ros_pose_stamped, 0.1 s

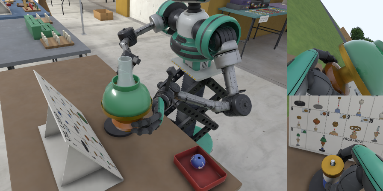R 526 221 105, -6 54 -84, 99 12 1, 37, tips 15 17 125, 24 70 126, 6 69 125, -11 43 56, -22 42 51. L 563 456 243, 100 0 5, 0 -100 4, 80, tips 13 3 125, 23 -91 126, 5 -93 125, -8 -30 78, -22 -42 51. Base. Camera 726 886 618, -35 -76 -55, -92 39 5
right_pose: {position: {x: 0.5260, y: 0.2213, z: 0.1050}, orientation: {x: -0.637, y: -0.718, z: -0.188, w: 0.208}}
right_gripper: {position: 0.0374}
right_thumb: {thumb_x: 0.0146, thumb_y: 0.0171, thumb_z: 0.1245}
right_index: {index_x: 0.0241, index_y: 0.0697, index_z: 0.1257}
right_middle: {middle_x: 0.0058, middle_y: 0.0694, middle_z: 0.1254}
right_ring: {ring_x: -0.0105, ring_y: 0.0428, ring_z: 0.0556}
right_little: {little_x: -0.0221, little_y: 0.0421, little_z: 0.0511}
left_pose: {position: {x: 0.5633, y: 0.4560, z: 0.2432}, orientation: {x: 0.690, y: 0.015, z: 0.724, w: 0.016}}
left_gripper: {position: 0.0796}
left_thumb: {thumb_x: 0.0129, thumb_y: 0.0026, thumb_z: 0.1252}
left_index: {index_x: 0.0235, index_y: -0.0905, index_z: 0.1260}
left_middle: {middle_x: 0.0049, middle_y: -0.0935, middle_z: 0.1253}
left_ring: {ring_x: -0.0084, ring_y: -0.0305, ring_z: 0.0775}
left_little: {little_x: -0.0221, little_y: -0.0416, little_z: 0.0505}
base: {forward: 0.0000, left: 0.0000, turn_left: 0.000}

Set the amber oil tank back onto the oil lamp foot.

right_pose: {position: {x: 0.5255, y: 0.2209, z: 0.1052}, orientation: {x: -0.637, y: -0.718, z: -0.188, w: 0.208}}
right_gripper: {position: 0.0404}
right_thumb: {thumb_x: 0.0141, thumb_y: 0.0152, thumb_z: 0.1245}
right_index: {index_x: 0.0231, index_y: 0.0717, index_z: 0.1257}
right_middle: {middle_x: 0.0058, middle_y: 0.0718, middle_z: 0.1254}
right_ring: {ring_x: -0.0108, ring_y: 0.0431, ring_z: 0.0552}
right_little: {little_x: -0.0215, little_y: 0.0413, little_z: 0.0513}
left_pose: {position: {x: 0.5629, y: 0.4556, z: 0.2451}, orientation: {x: 0.689, y: 0.015, z: 0.725, w: 0.016}}
left_gripper: {position: 0.0651}
left_thumb: {thumb_x: 0.0186, thumb_y: -0.0440, thumb_z: 0.1222}
left_index: {index_x: 0.0221, index_y: -0.0691, index_z: 0.1254}
left_middle: {middle_x: 0.0059, middle_y: -0.0695, middle_z: 0.1222}
left_ring: {ring_x: -0.0085, ring_y: -0.0313, ring_z: 0.0799}
left_little: {little_x: -0.0220, little_y: -0.0416, little_z: 0.0505}
